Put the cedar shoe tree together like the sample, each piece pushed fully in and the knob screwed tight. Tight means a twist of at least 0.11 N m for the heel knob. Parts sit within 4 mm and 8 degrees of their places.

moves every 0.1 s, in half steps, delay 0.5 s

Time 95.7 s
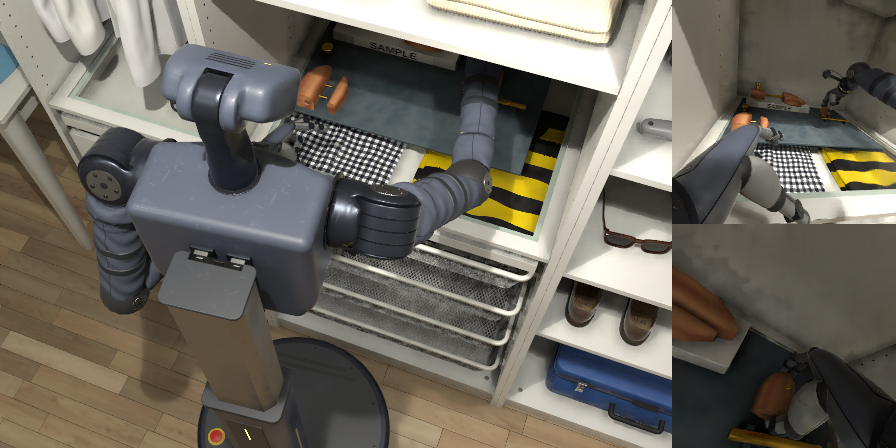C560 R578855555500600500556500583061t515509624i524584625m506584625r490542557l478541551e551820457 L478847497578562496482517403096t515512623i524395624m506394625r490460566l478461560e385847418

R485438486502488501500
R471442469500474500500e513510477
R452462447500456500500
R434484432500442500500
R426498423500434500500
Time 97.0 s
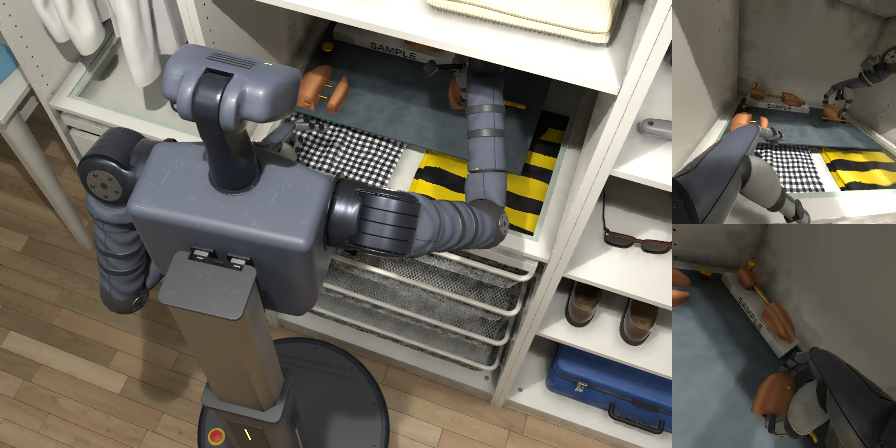C560 R555842531501600500487500599061t515509624i524584625m506584625r490542556l478542551e560828435 L478847497578562496482517403096t515512623i524395624m506394625r490460566l478461560e384847418

R423502425499434502500
R425504425498434501500
R430510431498438501500
R448530448499454502500
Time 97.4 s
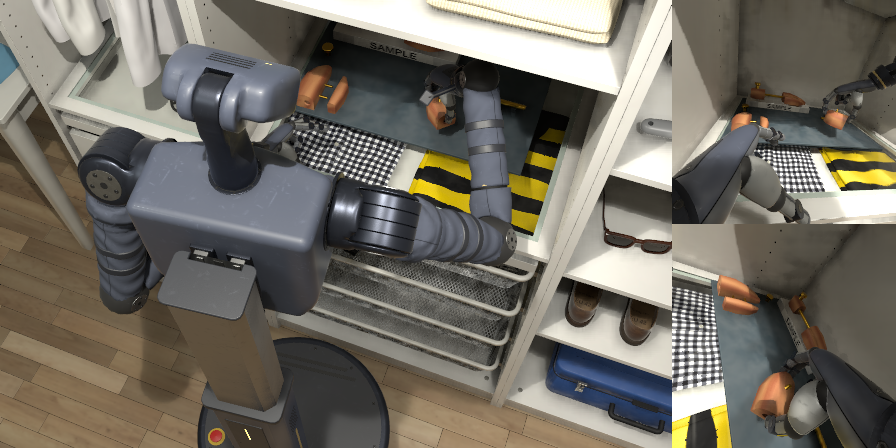C560 R542842519501600500451500587061t515509624i524584625m506584625r490542556l478542551e563828428 L478847497578562496482517403096t515512623i524395624m506394625r490460566l478461560e385847418

R468552466499470502500e485518479
R484558483499484502500
R493552494
R498532499
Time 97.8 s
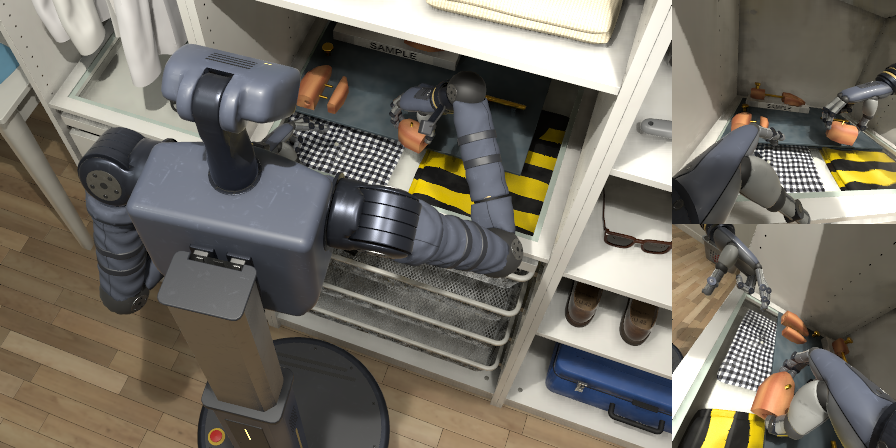C560 R526843503501600501416500555061t515509624i524584625m506584625r490542556l478542551e564829423 L478847497578562496482517403096t515512623i524395624m506394625r490460566l478461560e385847418

hold
hold
hold
hold
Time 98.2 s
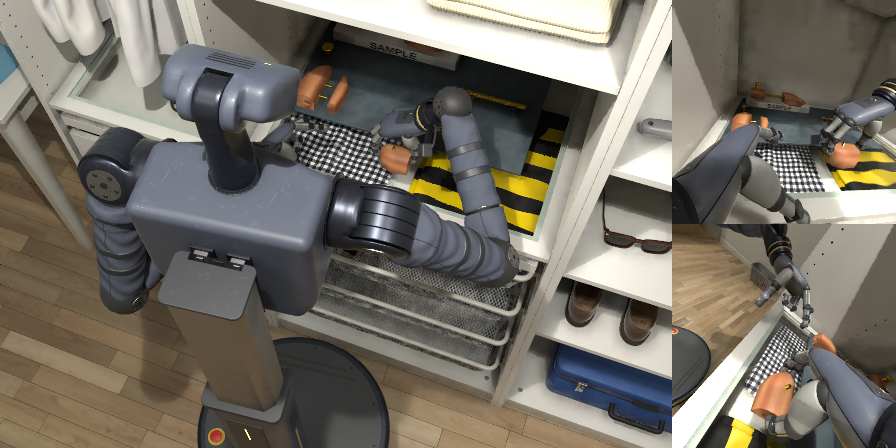C560 R520853497500600501407500537061t515509624i524584625m506584625r490542556l478542551e561832419 L478847497578562496482517403096t515512623i524395624m506394625r490460566l478461560e385847418

R499504502
R499510504t500517499i499492500m500492499
Rt500506500i500497500m500497500
Rt500499500i500501500m500501500
Rt500498500i500502500m500502500
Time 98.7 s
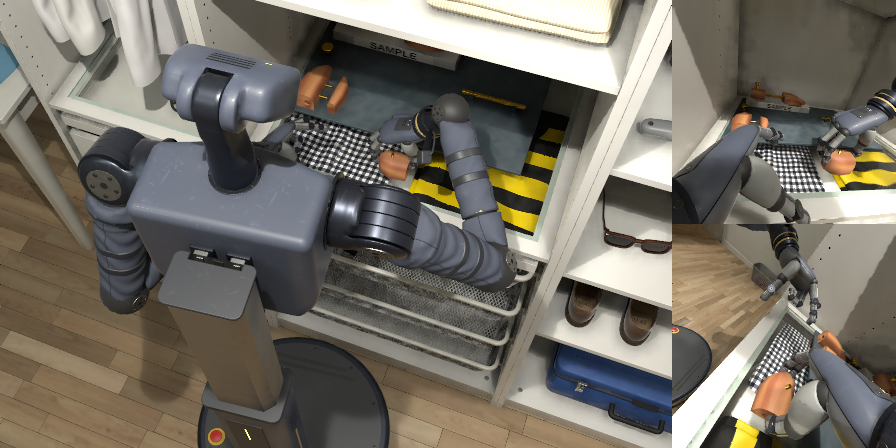C560 R520856497500600501407500537061t515509624i524584625m506584625r490542556l478542551e561832419 L478847497578562496482517403096t515512623i524395624m506394625r490460566l478461560e385847418

Rt500497500i500503500m500503500
Rt500496500i500504500m500504500
Rt500494500i500506500m500507500r500499502l501498502
Ri500505500r500498506l500499503
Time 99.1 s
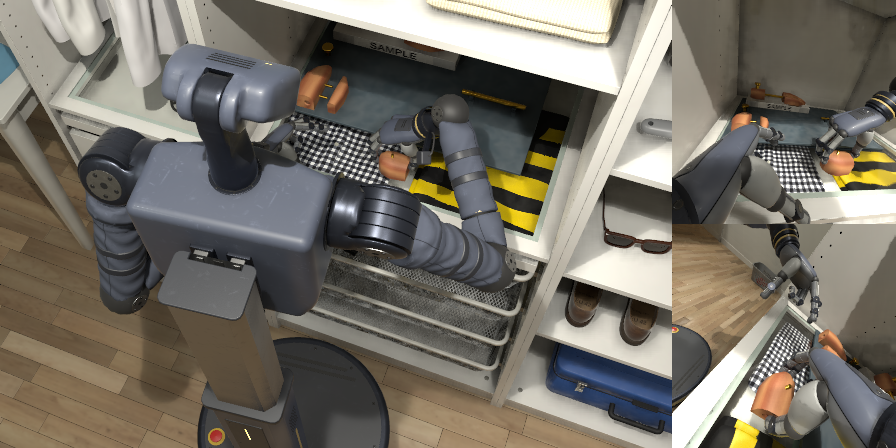C560 R520857498500600501407500537065t515506624i524586626m506586626r490542556l478542551e561832419 L478847497578562496482517403096t515512623i524395624m506394625r490460566l478461560e385847418

Rt500498500r500500505l501498505
Rr500499503l500499503
Rr500500502
Rr500500502l500500502
Rr500500502
Rr500500502
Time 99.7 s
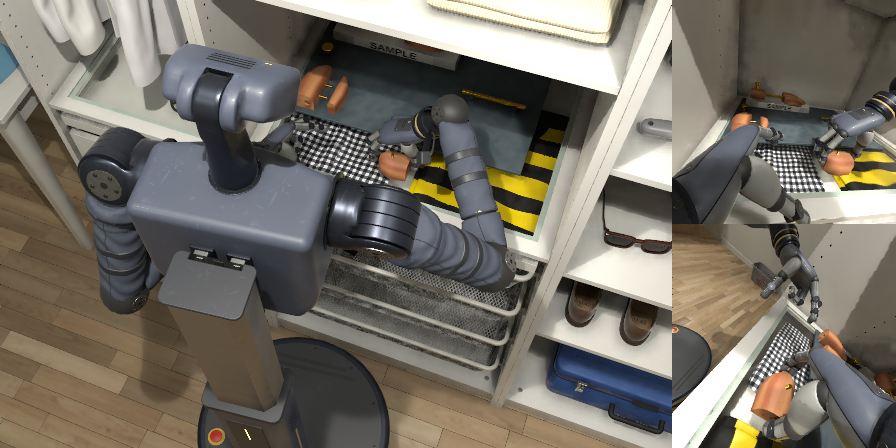C560 R520857498500600501407500537077t515500625i524592626m506593626r490541560l478541554e561832419 L478847497578562496482517403096t515512623i524395624m506394625r490460566l478461560e385847418

Rr500500502l501500502
R499496502r500500502 L504500501t500496501i500507501m500504500
R499474502 L522504504496504499500t500488501i500515501m500512500e503508528
R497452503t500503500i500497500m500496500r500499501 L543508508492508498500i500514500m500512500e505512557
R489442526500506500500t500511500i500489500m500488500 L557510512490512497500t500487500i500510500m500512500e505512578
R477448552498514499500t500511500i500489500m500488500 L563512513490512497500t500495500i500504500m500505500e506508589
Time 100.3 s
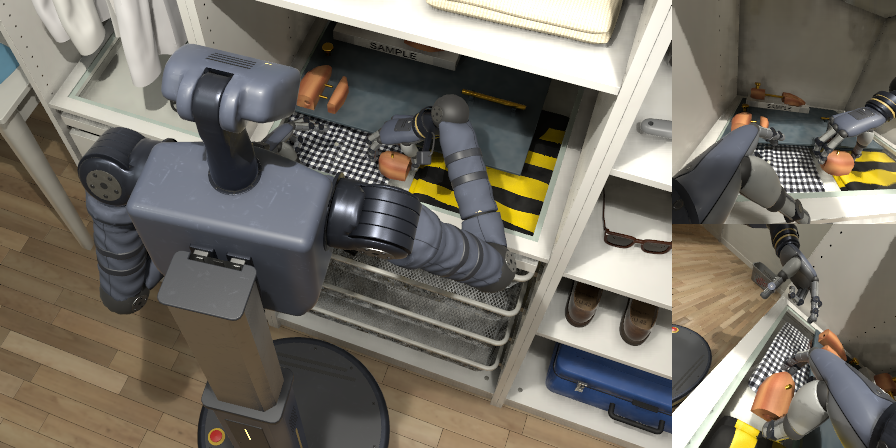C560 R520857498500600501407500537078t515500625i524593626m506593626r490541565l478540558e561832419 L478847497578562496482517403096t515512623i524395624m506394625r490460566l478461560e385847418

R466468578498520499500t500511500i500489500m500488500 L565514514490512499500t500495500m500505500e507504595
R457488594500526500500t500510500i500490500m500495500 L565514514488512499500t500495500i500502500m500502500e513500595
R455498602500528500500t500509500i500495500m500495500 L565512514488512497500t500491500i500504500m500503500r500500498l501500498e520496584
R455500602502528501500t500502500i500496500m500495500 L563512511488512497500t500499500i500499500r499500500l501500500e523492581
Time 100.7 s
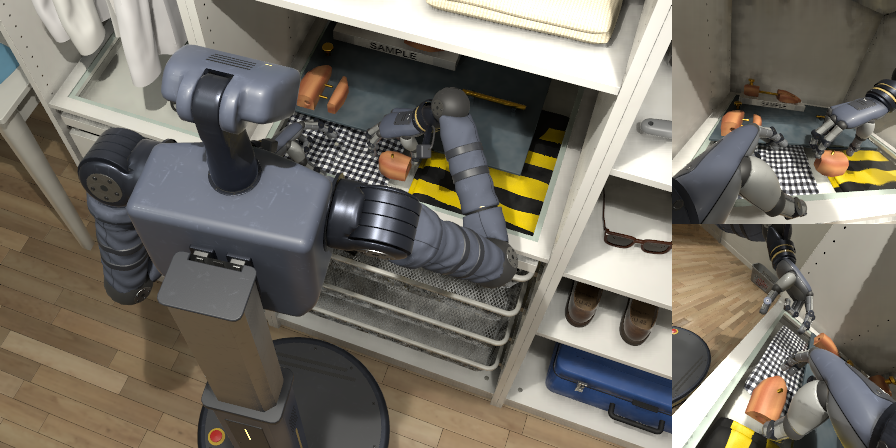C560 R519849500500600501408499539069t515504625i524588626m506588626r490540566l479539559e561831423 L486848498579561489477513403075t515499624i524411625m506407625r490460566l478461560e386849429

R455500602502528499500t500503500 L557510510490512497500t500502500i500498500r500500501e520488576
R455500602502528499500t500504499i500496499m500498499r500500499 L545510508492510498500r500500501e515486566
R453500603502528501500t500502500i500499500 L526504505e510490538
R453502603502528501500e462462570
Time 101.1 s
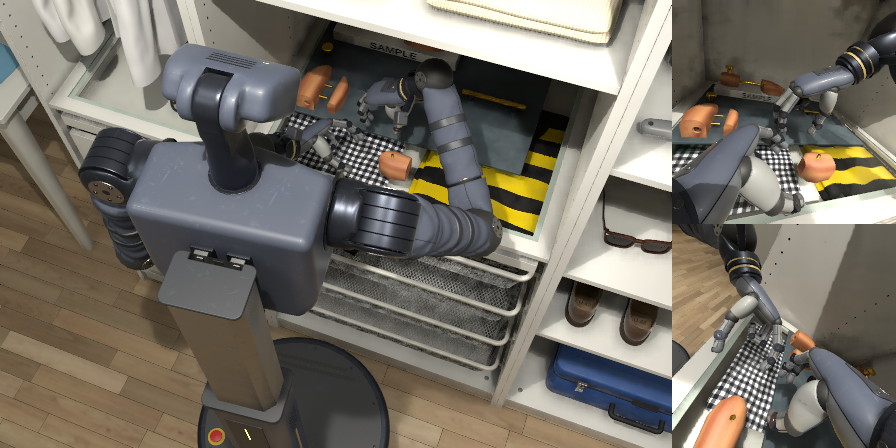C560 R511845519500600500416500555044t515518625i524575626m506577626r490540566l479539559e553830441 L500851500578558477469505405064t515492624i524414625m506412625r490460566l479461559e389849448

R453500601502528501500e476444570 L501498498500500500500
R458498600502528499500m500500501e462444568
R457500602502528499500
R455504602502528501500
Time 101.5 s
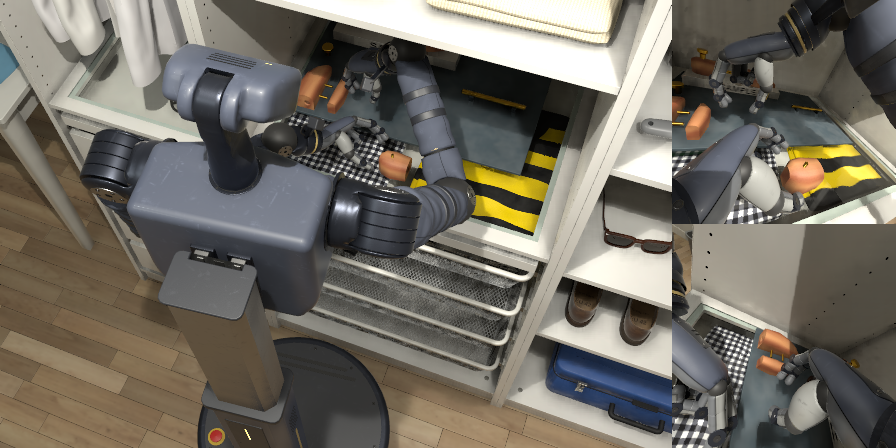C560 R502845541500600500429500570036t515521624i524572625m506573625r490540566l479539559e541827456 L510853502577556469462500407066t515493624i524413625m506413625r490460566l479461560e393847461

R454506597502526501500e425434560
R459510588502524501500e433420556
R475522561502518499500e448436539
R489536532502510499500e466466520
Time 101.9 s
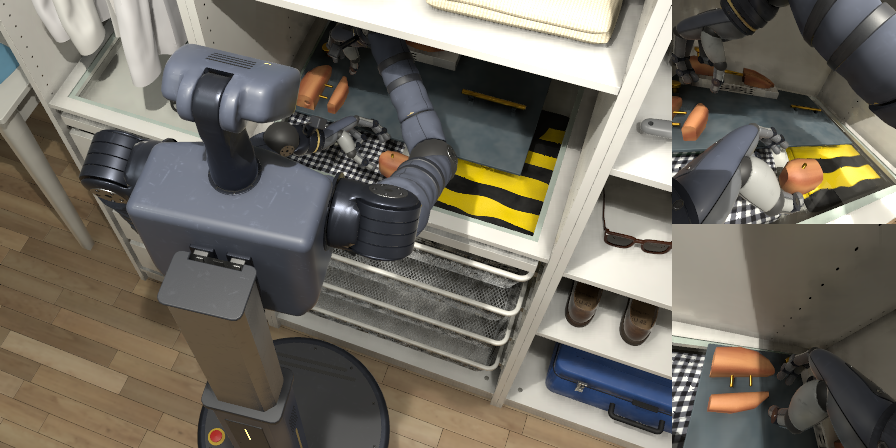C560 R492845562501600499445501583038t515520625i524573626m506574625r490540566l479539559e532815472 L510853501577556469462500407066t515493624i524413625m506413625r490460566l479461560e393847461

R498530514e482486505
hold
R500502500
hold
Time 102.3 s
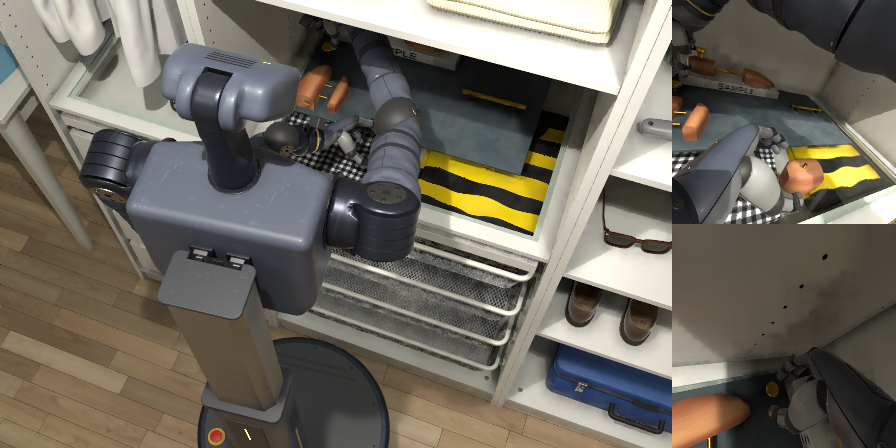C560 R484847580500600499459501591038t515520625i524573626m506573626r490540566l479539559e518800484 L510853501577556469462500407066t515493624i524413625m506413625r490460566l479461560e393847461

hold
hold
R501514498502500501500 L512510495
R501526496t500505500i500495500m500495500e508508494 L526520489t500495500i500504500m501504500
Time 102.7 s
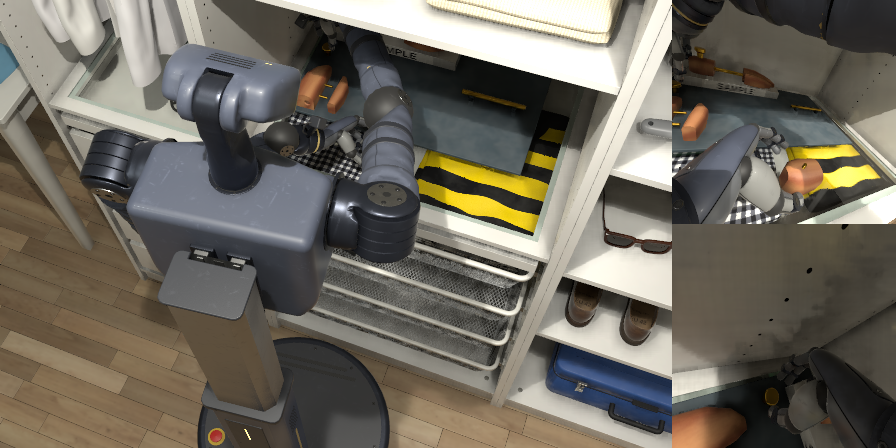C560 R484851582500600499461501592038t515520625i524573626m506573626r490540566l479539559e515798484 L510853501577556469462500407066t515493624i524413625m506413625r490460566l479461560e393847461

R502530494t500511500i500494500m500489500e507506498 L531524484i500505500m501505500
R501524498t500506500i500494500m500494500e499502496 L531522486t500495500i500505500m500505500
R501516498t500505500i500494500m500494500e498502499 L528522489t500495500i500505500m500505500
R498506499t500504498i500497499m500497498 L525518490i500505500m500505500
Rt501513496i499495498m500493497r500501498l500500498 L514512494t500496500i500505500m500505500
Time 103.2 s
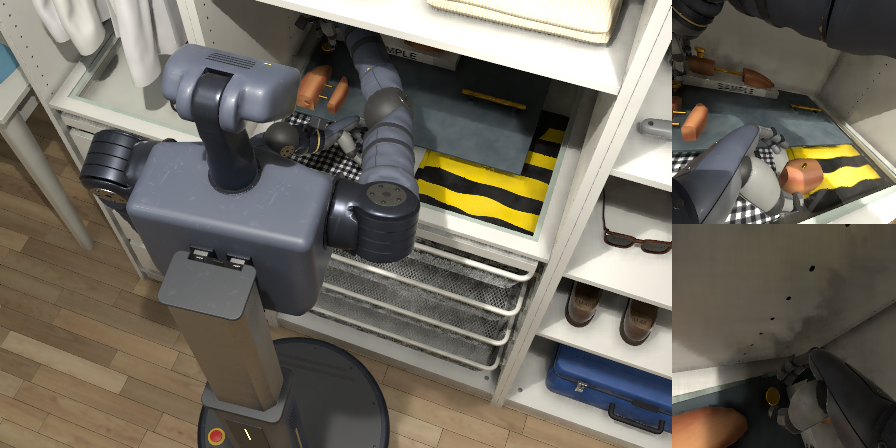C560 R484853582500600500461500592038t515520625i524573626m506573626r490540566l479539559e516799484 L512854501577556469462500407066t515493624i524413625m506413625r490460566l479461560e395848460

Rt502518494i499493497m500492496r500500497 Lt500501500i500505500m499500500
Rt502518495m500492497r500500497l501500497 Li500501500m500501500
R500500500t502519494i499492498m499491496r500500497 Lt500485498i499506499m500507498r500500499l500500499
Rt502519494m499490496r500500497l501501498 Lt502470494i498513498m500514496r500500497l500500497
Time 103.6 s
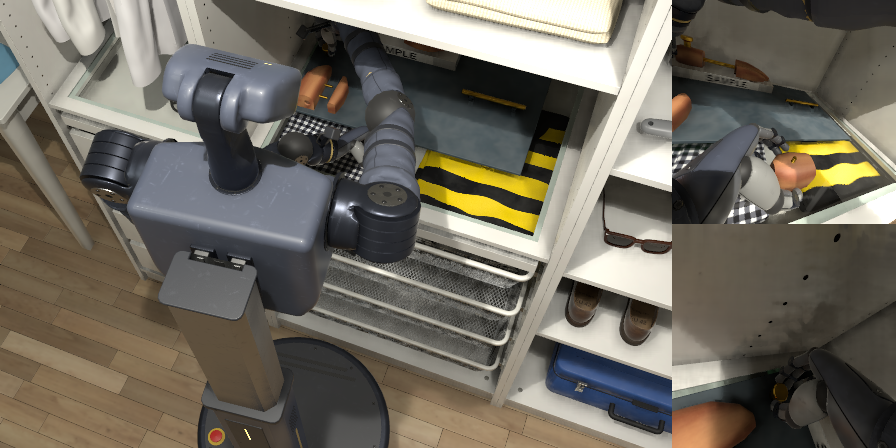C560 R484857581500600500461500592022t515528625i524566626m506565626r490540566l479539559e516799484 L518859498577556469462500407052t515487624i524420625m506419625r490460566l479461560e400848458

Rr500500497l500500498 Lt503460489i498518496m499519494
Rr500500497l500500498 Lt503462489i498518496r500500497l501500497
L500500500t503462488i498520495m500520494r500500497
R500496500t501519494r500501497l500501498 Lt503462488l501499498
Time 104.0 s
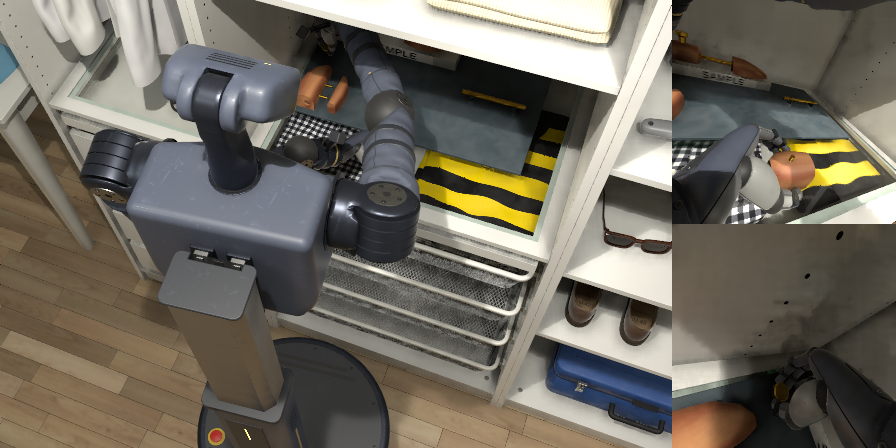C560 R484857581500600500461500592020t515530624i524565625m506564625r490540563l479540557e516799484 L520860497577556469462500407051t515487624i524423626m506421626r490460566l479461560e401849457

R501474498e521492500 Lr500500497l500500498
R504450495e541482503
R507434491t501520493i498491497r499501499l500501499e549474503 Lr500499497l500500498
R506430485499502502500e550476499
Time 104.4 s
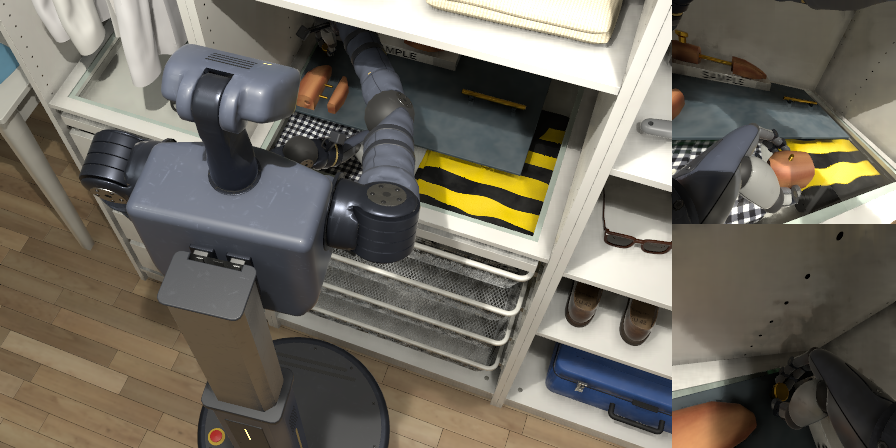C560 R484857581500600500461500592019t515530624i524565625m506564625r490540559l479540554e516799484 L520860497577556469462500407046t515484624i524423625m506422625r490460562l479460556e401849457

R513432468
R523442448t502519493r500502499l500500499 Lr499499498l500499499
R533466424
R540488407498502499500 L500504500
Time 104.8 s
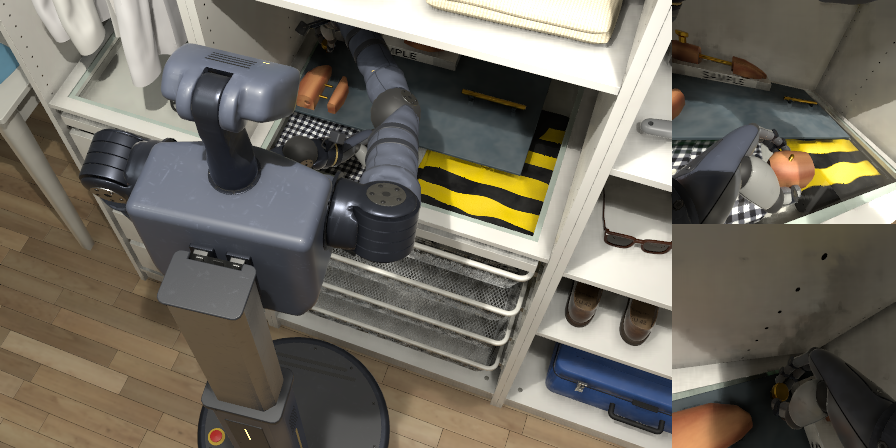C560 R484850581500600501461500592019t515530624i524565625m506564625r490541557l479541552e523796484 L519860497577556469462500407046t515484624i524423625m507422625r490460559l479460554e401849457

R545500398t501520493e588540437 Lr500498499l500499499
R543500398498502501500m500489496e583534434 L501506498
R542502400
R544502402
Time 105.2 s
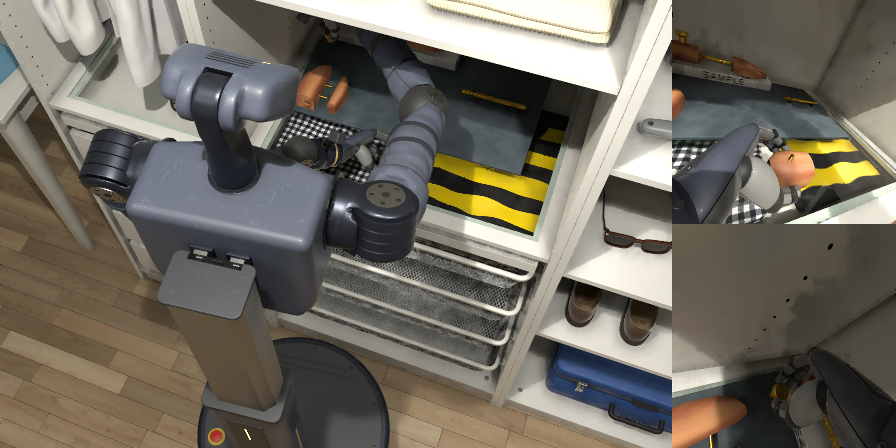C560 R487837573500600501462499592019t515531624i523565625m505564625r490543556l478542551e539797479 L519860497577556469462500407046t515484624i524423625m507422625r490459557l479459552e401848457

R544502402498502499500
R540500407
R527502441
R512502480
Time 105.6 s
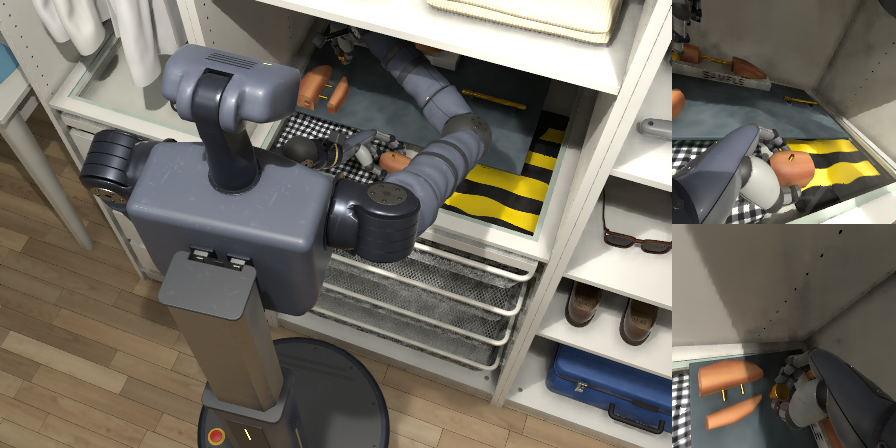C560 R496837551500600501463499593019t515531624i523565625m505564625r490543556l478542551e557804465 L519860497577556469462500407046t516484624i524423625m507422625r490457556l478458551e401849457

hold
R499500504t501519494
hold
hold
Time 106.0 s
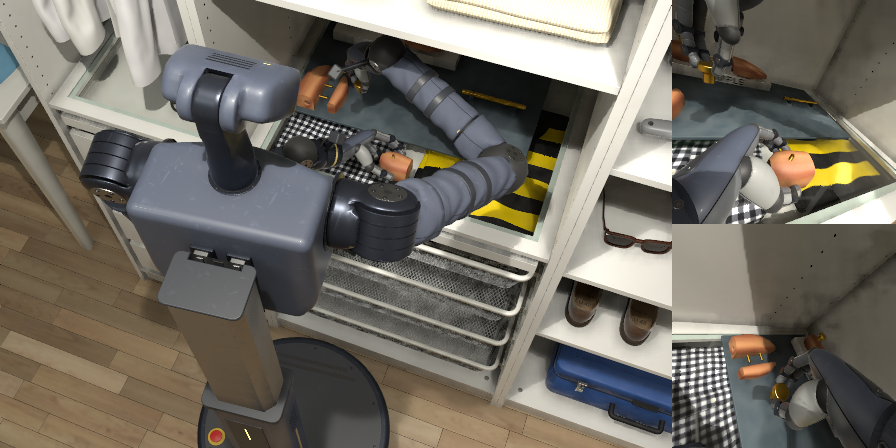C560 R505837531500600501464499593019t515531624i523565625m506564625r490543556l478542551e569805451 L519860497577556469462500407046t516484624i524423625m507422625r490457556l478458551e401849457

Re494510498
Re481536493
Re467556491 L500506500
Re459562491
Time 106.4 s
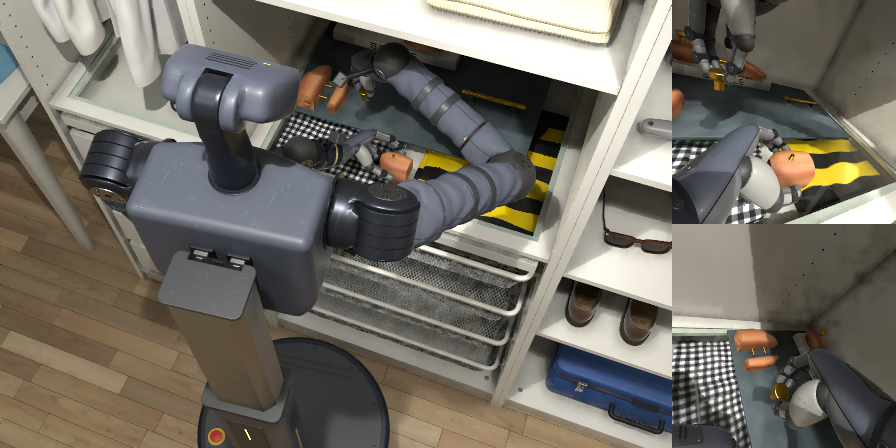C560 R505837530500600500464500593019t515530624i523565625m506564625r490543556l478542551e569805451 L520860497577556469462500407046t516484624i524423625m507422625r490457556l478458551e401849457

Re453560491
Re448556492
Re444554493
Re441552494
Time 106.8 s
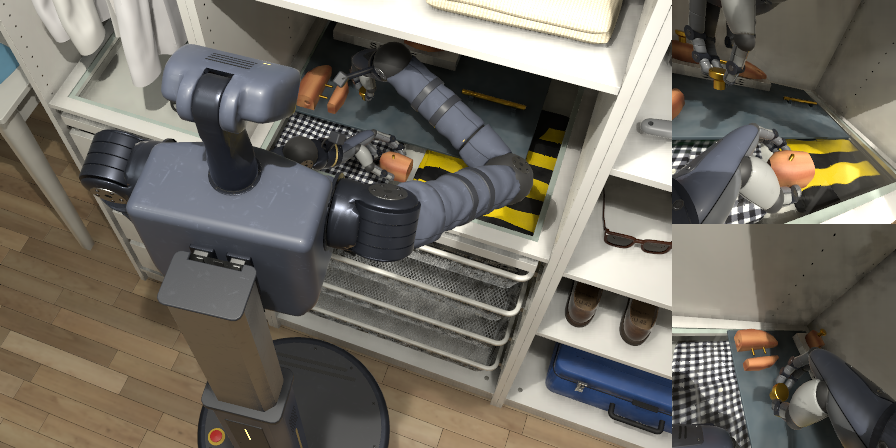C560 R505837530500600500464500593019t515530624i523564625m506564625r490543556l478542551e565812450 L520860497577556469462500407046t516484624i524423625m507422625r490457556l478458551e401849457

hold
Re484512500
Rt501519494i499492498m500490496
hold
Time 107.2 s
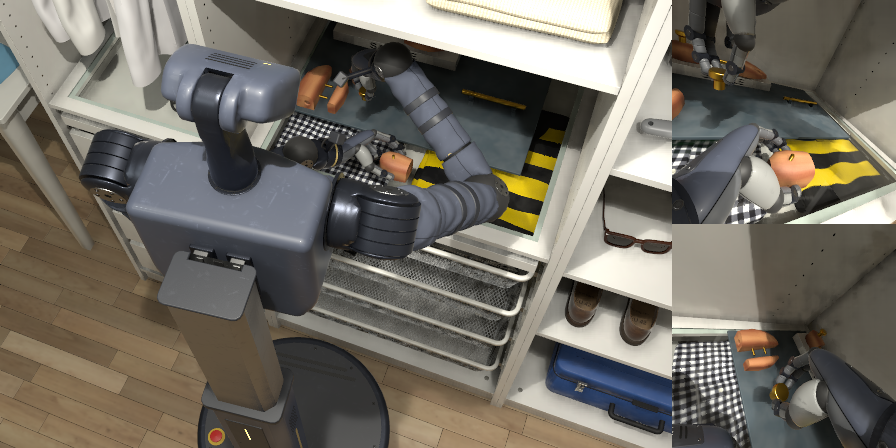C560 R505837530500600500464500593019t515530624i523564625m506564625r490543556l478542551e555824449 L520860497577556469462500407046t516484624i524423625m507422625r490457556l478458551e401848457

hold
R519498460500502500500 L500508500
R537498419 L500510500499500502500
R544502400500502500500t501518494 L501510498
